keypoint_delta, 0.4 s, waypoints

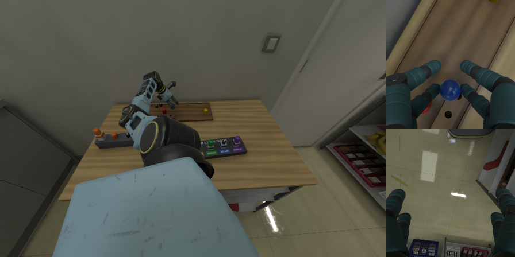R 396 344 -158, 0 100 0, -27 0 96, 112, tips 19 -66 131, 19 66 131, -19 66 131, -19 -66 131. L -127 516 701, 39 89 25, 52 1 -86, 23, tips 19 19 131, 19 -20 131, -19 -21 131, -19 20 132. Base. Head 74 47. Camera 617, 0 74 68, 100 0 0

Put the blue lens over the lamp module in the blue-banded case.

R500500500500500500500500500 L575469438505500457528501476t500501500i500500500m500505499r500495498 B500500500 E499500
